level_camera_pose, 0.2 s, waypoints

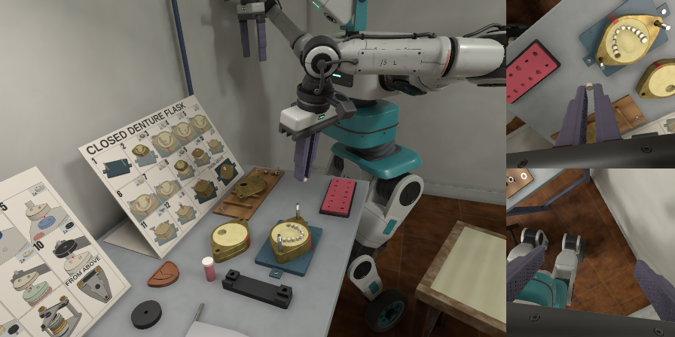R -11 161 1182, 0 100 0, -41 0 91, 128. L 79 345 622, -12 98 17, -79 1 -62, 10. Base. Camera 497, -4 46 89, 100 9 0
R497540545500600500459500591128 L520586405488598517421501438010 B500500500

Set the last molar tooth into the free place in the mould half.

L511594398483598512442500419000
